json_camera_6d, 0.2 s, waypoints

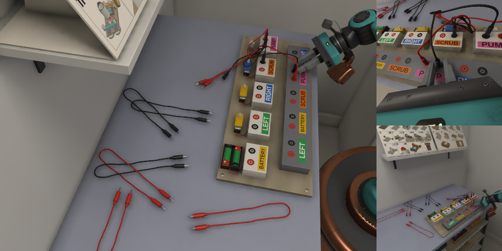R 365 -195 1170, -80 47 38, -15 -77 62, 22. Camera 852, 0 -63 -78
{"arm": {"position": [0.365, -0.195, 1.170], "rotation": [-0.585, -0.435, -0.685, -0.153, -0.770, 0.619], "gripper": 0.022}}

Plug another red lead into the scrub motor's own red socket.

{"arm": {"position": [0.385, -0.220, 1.145], "rotation": [-0.590, -0.428, -0.685, -0.153, -0.773, 0.615], "gripper": 0.019}}
